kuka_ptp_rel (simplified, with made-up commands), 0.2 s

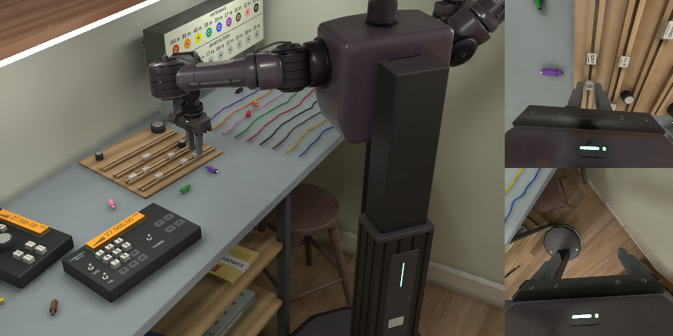R joints 17 136 -7 126 -72 43 123, 326 -394 329, 0 0 -100, 0 -100 0, 110. L joints 76 72 -92 96 -75 -6 55, 434 402 47, 0 0 -100, 85 52 0, 23. Torso joints 804. Base. Camera -1244 736 1038, 81 -25 -53, -31 -95 -3

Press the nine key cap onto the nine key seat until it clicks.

R: PTP_REL {A1 0.05, A2 -0.01, A3 -0.04, A4 0.01, A5 -0.01, A6 -0.01, A7 -0.02}
L: PTP_REL {A1 -1.01, A2 -0.55, A3 -0.37, A4 -0.71, A5 1.32, A6 -0.36, A7 -0.26}
